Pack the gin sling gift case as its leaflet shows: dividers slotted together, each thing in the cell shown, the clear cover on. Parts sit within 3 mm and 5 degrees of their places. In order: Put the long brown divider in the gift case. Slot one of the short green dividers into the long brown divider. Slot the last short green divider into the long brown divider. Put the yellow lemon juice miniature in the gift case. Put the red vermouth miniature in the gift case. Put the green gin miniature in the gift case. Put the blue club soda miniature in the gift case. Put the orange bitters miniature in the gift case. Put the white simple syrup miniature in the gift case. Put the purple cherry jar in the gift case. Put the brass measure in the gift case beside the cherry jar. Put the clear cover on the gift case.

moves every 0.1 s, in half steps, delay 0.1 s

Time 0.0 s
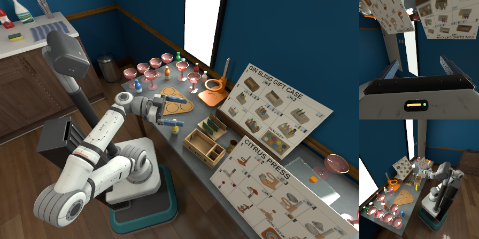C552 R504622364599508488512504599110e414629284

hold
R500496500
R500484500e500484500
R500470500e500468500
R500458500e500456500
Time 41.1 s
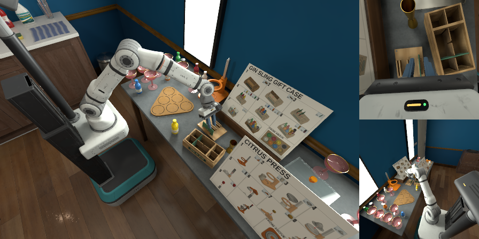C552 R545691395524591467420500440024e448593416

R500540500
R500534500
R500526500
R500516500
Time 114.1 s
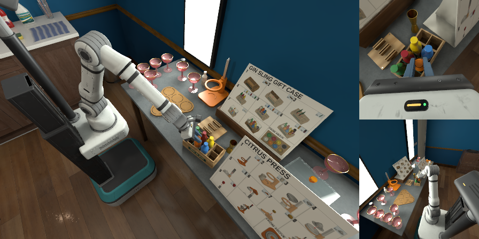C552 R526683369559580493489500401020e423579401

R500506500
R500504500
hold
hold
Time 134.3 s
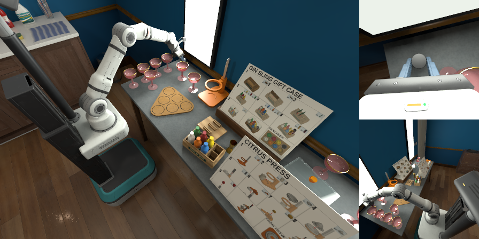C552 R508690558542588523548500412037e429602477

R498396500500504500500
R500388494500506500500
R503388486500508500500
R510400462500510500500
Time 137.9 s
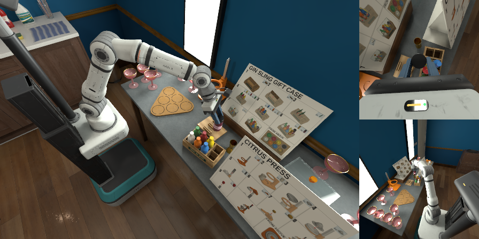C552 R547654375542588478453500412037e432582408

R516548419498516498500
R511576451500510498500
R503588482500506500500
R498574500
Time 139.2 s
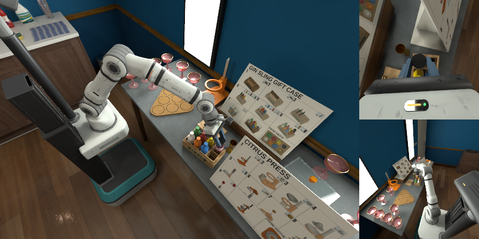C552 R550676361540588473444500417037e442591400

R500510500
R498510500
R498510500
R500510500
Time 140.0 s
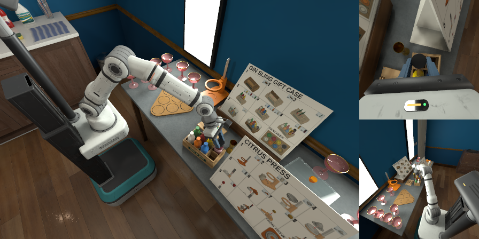C552 R550681361540588473444500417037e443592400

R498510500
R498510500
R500510500
R500510500
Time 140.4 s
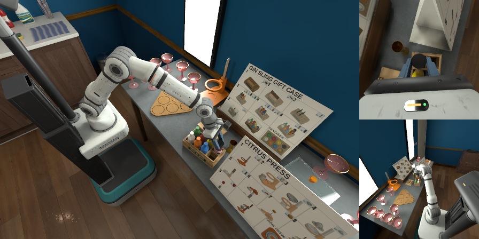C552 R550683361540588473444500417037e444592400

R500510500
R500510500
R500510500
R498508500
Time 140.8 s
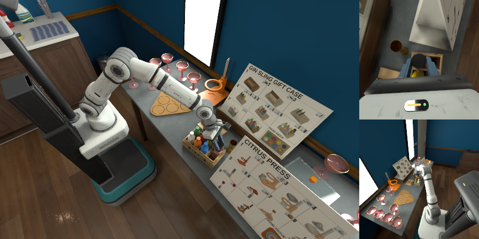C552 R550685361540588473445500417037e445593400

R498508500
R500510500
R500510500
R500510500
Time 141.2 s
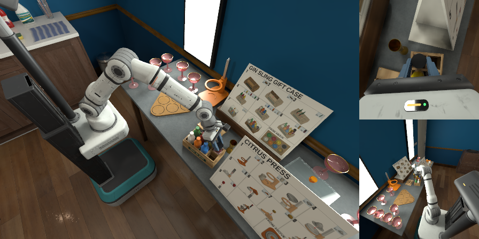C552 R550688361540588473444500417037e446594399

R500510500
R500510500
R500510500
R500506500
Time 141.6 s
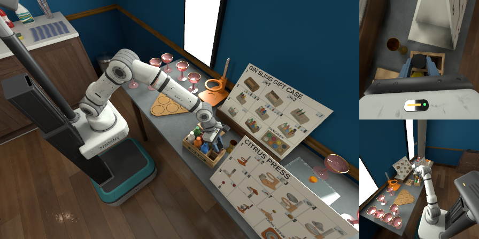C552 R550690361540588473444500417037e447595399

R500504500
hold
R498500500
hold
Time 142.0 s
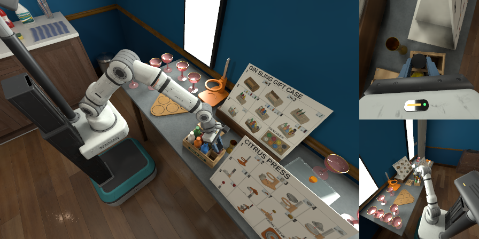C552 R550691361540588473444500417037e447595399

hold
R500500500498500500514
R500500500498500500505
hold
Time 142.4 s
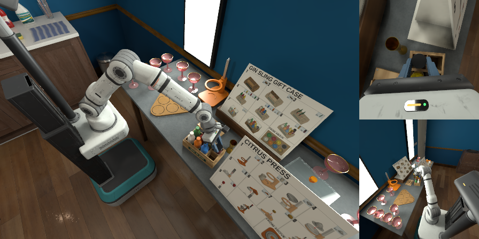C552 R550691361540587473445499417037e447595399

hold
R500496500
R500476502
R502452504502498502500
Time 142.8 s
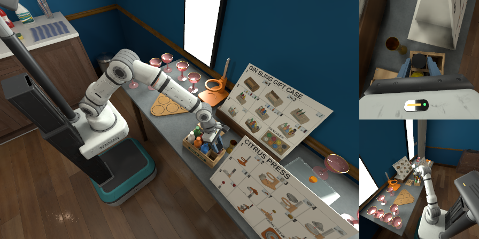C552 R550690361540587472445499417042e447595399

R515436511506490508500
R533436516507482516500
R549456519511476521500
R557478519511472523512
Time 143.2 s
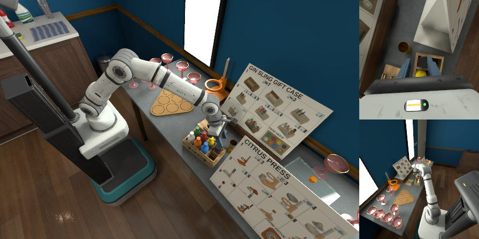C552 R554678364535591479452498412042e447594400

R559492517511472523500
R553500517511474521500
R537516512507482514500
R522528503504492506500
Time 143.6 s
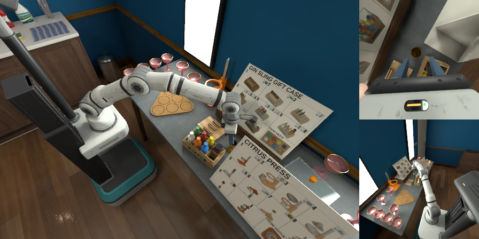C552 R566676367523597492470500405054e460611396

R510522501
hold
R500498500500500500500
hold
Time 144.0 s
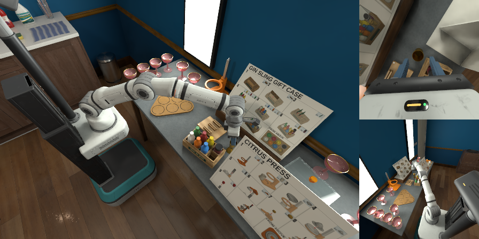C552 R567680368522597493472500404054e465618395

R500500500
R500504500
R502516502
R504532502
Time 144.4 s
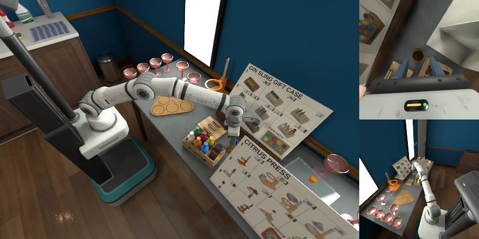C552 R567681368521597493472500404054e465618395

R506544502
R508544500
R506538498
R506528498
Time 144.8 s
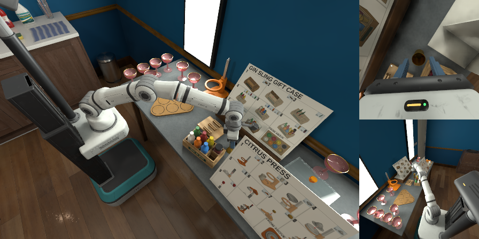C552 R569689368521598494472500404054e466620395

R502516498
R502506500
hold
R500498500500500500460
R500498500500500500460
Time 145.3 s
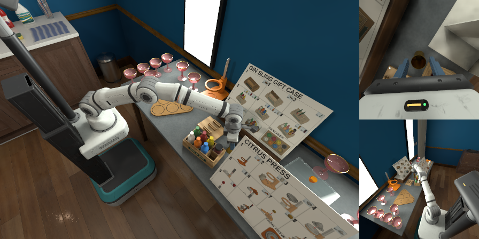C552 R569693368521597494472500404054e467622395

R500498500500500500460
R500500500
R500500500500500500460
R498500500500500500462
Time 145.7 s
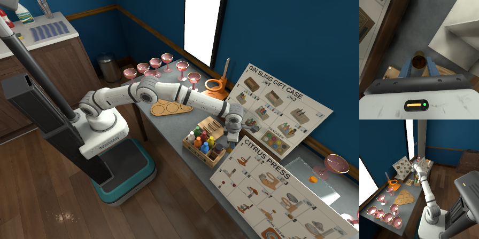C552 R569692368521597493472500404037e467623395

hold
hold
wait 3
R500478500
R500452500500498498500
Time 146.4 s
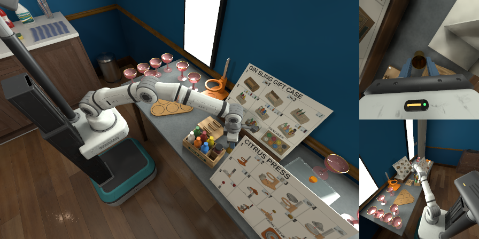C552 R569692368521597494472500404037e467622395

R500420500
R500404500500496498500
R494394496500494496500
R482396491500492496500
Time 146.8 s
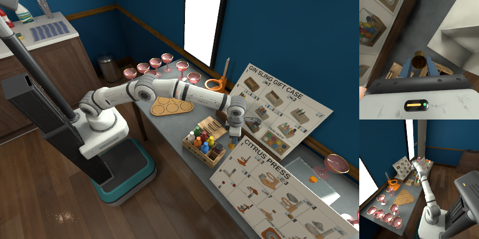C552 R569678368523597494473500404037e466620395

R455412478498488494500
R434438466498484492500
R412464459498484492500
R406486455498484492500
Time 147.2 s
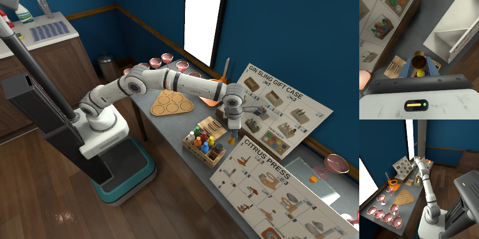C552 R561660364528596495482500402037e456606394

R406506455498484492500
R414520457498484492500
R445552473500488494500
R479576489500492498500
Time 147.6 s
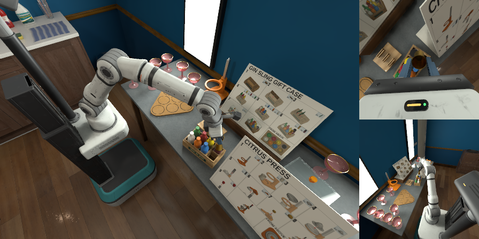C552 R542660354534594498494500400037e438589393

R496574498
R500550500
R498522500
hold
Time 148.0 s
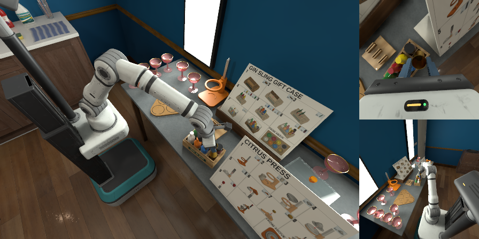C552 R539674353535594499497500400037e438590391

hold
hold
R502500500
R502504500
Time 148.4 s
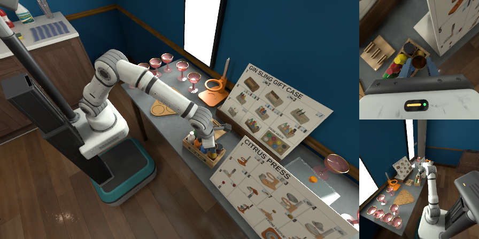C552 R539675353535594499497500400037e438590391

R502508500498500500500
R500508500
R500508500
R496506500
